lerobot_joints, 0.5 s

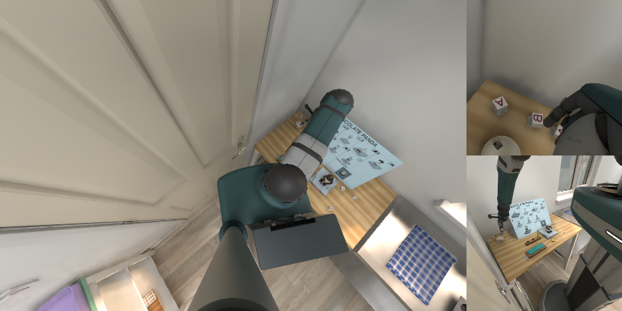R joints 48 83 66 4 29, 516 -457 86, 15 27 -95, 32 -92 -21, 51, tips 15 2 125, 15 91 125, 6 44 74. Torso joints 961. Base. Camera -5 163 1027, 36 -6 -93, -17 -98 0
{"j1.pos": 47.6, "j2.pos": 83.1, "j3.pos": 65.8, "j4.pos": 3.7, "j5.pos": 29.2, "grip.pos": 53, "thumb_x.pos": 15.1, "thumb_y.pos": 1.8, "thumb_z.pos": 124.8, "index_x.pos": 15.2, "index_y.pos": 91.2, "index_z.pos": 125.2, "middle_x.pos": 6.4, "middle_y.pos": 43.7, "middle_z.pos": 73.9, "t1.pos": 961.4, "forward.pos": 0.0, "left.pos": 0.0, "turn_left.pos": 0.0}

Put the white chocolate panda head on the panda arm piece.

{"j1.pos": 46.2, "j2.pos": 88.3, "j3.pos": 62.2, "j4.pos": 0.4, "j5.pos": 34.9, "grip.pos": 52, "thumb_x.pos": 15.1, "thumb_y.pos": 1.9, "thumb_z.pos": 124.8, "index_x.pos": 15.5, "index_y.pos": 91.7, "index_z.pos": 125.3, "middle_x.pos": 6.4, "middle_y.pos": 43.7, "middle_z.pos": 74.0, "t1.pos": 961.3, "forward.pos": 0.1, "left.pos": 0.0, "turn_left.pos": 0.0}
